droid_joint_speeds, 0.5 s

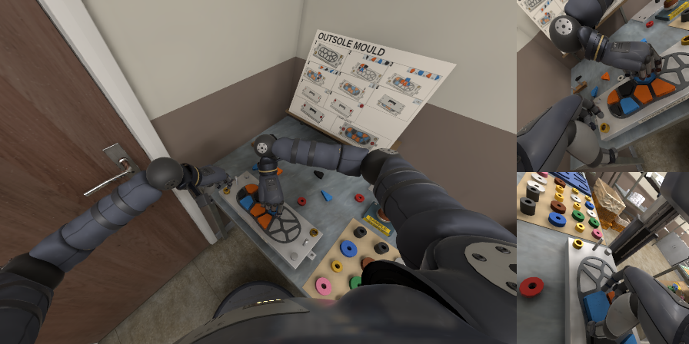R joints 60 32 -79 90 99 -103 -116, 394 -147 53, -3 -1 -100, -100 7 3, 39, tips 15 8 125, 15 79 125, 7 45 64, -10 42 58, -22 41 52. L joints 46 34 -59 117 50 -70 12, 454 26 119, 0 0 -100, -56 83 0, 38, tips 15 -10 124, 15 -83 126, 6 -43 74, -10 -41 65, -21 -39 59. Torso joints 725. Base. Head -14 52. Camera 123 -19 630, 60 -15 -79, -25 -97 0

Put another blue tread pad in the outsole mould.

[-0.01, 0.00, 0.00, -0.01, -0.01, 0.01, -0.01, 0.75, 0.000, 0.000, 0.000, 0.000, 0.000, 0.000, 0.000, 0.000, 0.000, 0.000, 0.000, 0.000, 0.000, 0.000, 0.000, 0.06, 0.03, -0.08, 0.00, 0.02, 0.05, 0.04, 0.60, 0.000, 0.000, 0.000, 0.000, 0.000, 0.000, 0.000, 0.000, 0.000, 0.000, 0.000, 0.000, 0.000, 0.000, 0.000, 0.001, 0.000, 0.000, 0.000, 0.00, 0.00]
